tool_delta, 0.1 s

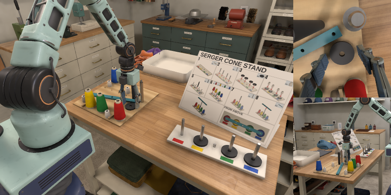R -97 560 823, 0 100 -1, 87 -1 -50, 70. Base. Camera 597, -1 54 84, 100 3 0

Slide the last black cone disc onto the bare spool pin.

R500500508500500500473 B500500500
